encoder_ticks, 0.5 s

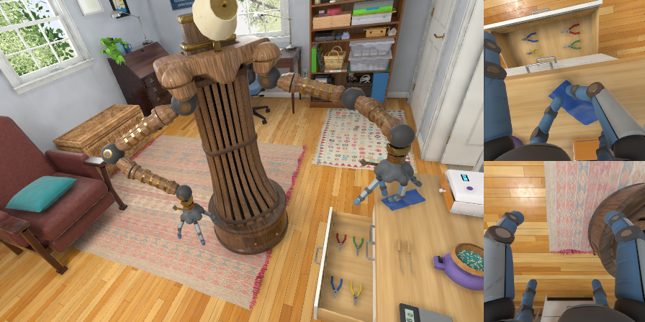R joints 98 74 -145 128 38 -64 -39, 291 -399 517, 0 0 -100, 0 100 0, 195, tips 0 -110 179, 109 0 179, 0 109 179, -109 0 179. L joints 44 76 -79 72 73 -94 17, 823 366 821, 3 0 -100, -99 16 -3, 16, tips 0 18 179, 144 0 159, 0 -18 179, -139 0 163. Torso joints 191. Camera 1330 -375 1632, -78 23 -58, 39 91 -16
3164,2885,403,3501,2483,1325,1606,195,0,-110,179,109,0,179,0,109,179,-109,0,179,2547,2918,1148,2871,2878,978,2240,16,0,18,179,144,0,159,0,-18,179,-139,0,163,191

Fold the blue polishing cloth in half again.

3164,2885,403,3501,2483,1325,1606,195,0,-110,179,109,0,179,0,109,179,-109,0,179,2545,2914,1147,2867,2875,980,2244,17,0,18,179,146,0,158,0,-18,179,-146,0,158,191
